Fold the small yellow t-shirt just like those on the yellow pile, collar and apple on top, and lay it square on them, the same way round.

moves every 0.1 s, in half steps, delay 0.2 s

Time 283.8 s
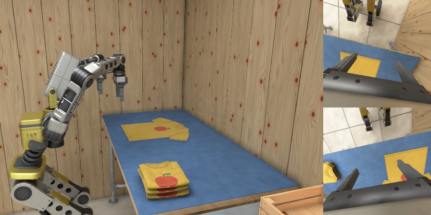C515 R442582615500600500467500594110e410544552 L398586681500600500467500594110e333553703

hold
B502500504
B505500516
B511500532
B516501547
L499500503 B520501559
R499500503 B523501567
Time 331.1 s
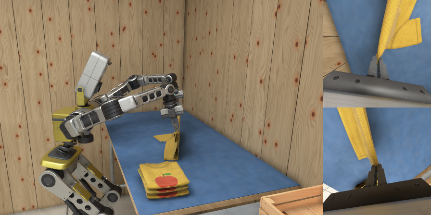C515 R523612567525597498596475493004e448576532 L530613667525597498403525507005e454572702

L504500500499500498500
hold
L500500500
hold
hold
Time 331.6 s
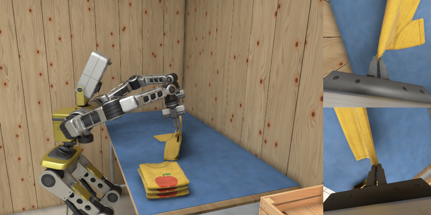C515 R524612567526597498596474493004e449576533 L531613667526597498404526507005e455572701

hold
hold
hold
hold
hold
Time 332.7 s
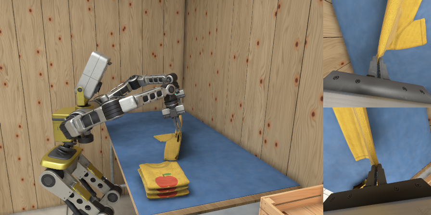C515 R525612567531595498595469493004e448575531 L532612667531595498405531507005e453571704

R506492499499500487500e486490487 L509492500499500487500
R504496500500500491500 L504496500500500491500
hold
L500498500
hold
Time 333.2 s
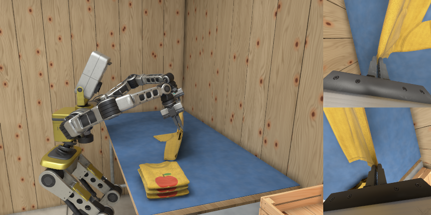C515 R526609567542590497590457493004e445574528 L534610666542591497410543507005e451571707

hold
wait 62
R496502500 L496502500
R491506500 L493506499
R488508500499500498500 L489510501499500498500
R485510502 L485512502
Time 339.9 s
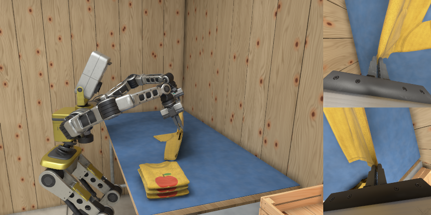C515 R526610567542591497590457493004e445574527 L533610666542591497410542507005e450571708

R479510503501500497500 L478510501501500497500
R473510501 L471510502
R466510501501500497500 L464508502499500498500e475494525
R463510503499500498500 L463508503499500498500
R460510502499500498500 L462510501500500496500
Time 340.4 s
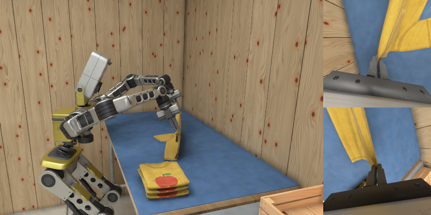C515 R520612567544590497589456493004e441574522 L528613667544590497410544507005e446571713

R462514501500500496500 L463514503
R463518503 L463518503501500497500
R464522502501500497500 L464522502500500496500
R467524502500500496500 L467526502
R469526501 L469526501499500498500
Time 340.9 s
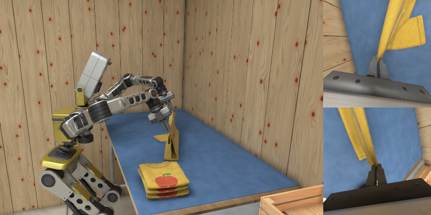C515 R510616568547588497588453493004e436575515 L518616667547588497412547507005e440572721

R471528502499500498500 L471528502501500497500
R473532501499500498500 L474532503500500496500
R476534502500500496500 L476534502
R478534501 L475534500499500498500e489508513
R478536501499500498500 L475534500499500498500e489508513
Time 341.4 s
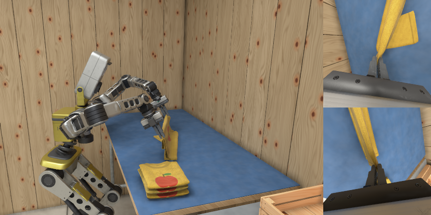C515 R502624568550587496586450494004e433577511 L510624668550586496414550507005e436575726

R475536500499500498500 L478534501500500496500
R476536502501500497500e492506491 L479536503
R478534501501500497500 L478536501501500497500e498530517
R479534500500500496500 L478534501
R478534501 L479534503499500498500
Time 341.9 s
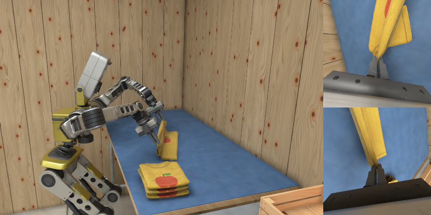C515 R496633569552585496585448493004e432580508 L504633668552585496415552507005e434579730

R478534501499500498500 L478534501500500496500
R476534502498500497500 L476534502500500496500
R475534500500500496500 L475534500500500496500
R475530500500500496500 L475530500500500496500e494530515
R476526502500500496500 L476526502500500496500e493532516
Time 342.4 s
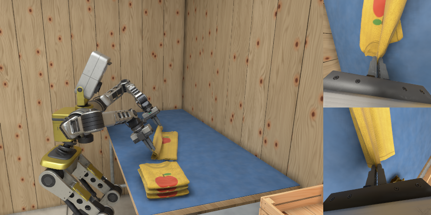C515 R490642569555583496583445494004e431583506 L498642669555583496417555506005e433585734

R476522502 L477522504
R478516501501500497500 L479516503501500497500
R482512501 L482512501
R487508501499500498500 L487508501499500498500
R491506500 L491506500
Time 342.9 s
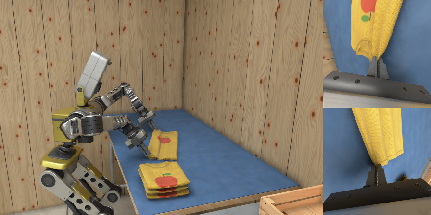C515 R484648570558581496581442494004e431586505 L491648669558582496419558507005e431590737

R494504501 L493504499
hold
hold
hold
hold
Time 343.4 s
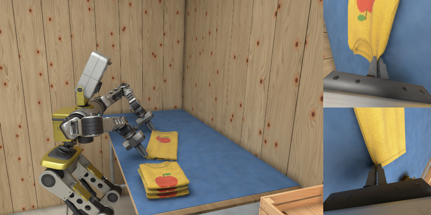C515 R482649570559581496581441494004e431586505 L489649669558581496419558506005e430591737

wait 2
R497500499501500502500 L498500501501500502500
R496500500500500504500 L496500500500500504500
R493500499501500506500 L493500499500498504500
R493500499501500506500 L491500500501498506500
R493500499501500506500 L491500500501500506500
R494502501498500505500 L494500501500500504500
R497502502500500504500 L498500501499500503500
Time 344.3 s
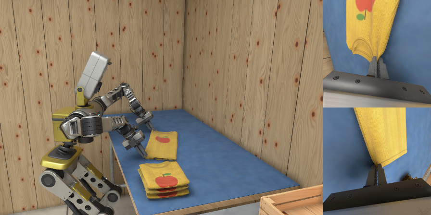C515 R481649570555583496583445494004e431586505 L488650669555584497417555506005e430591737

L498500501499500503500
hold
L500500500
hold
hold
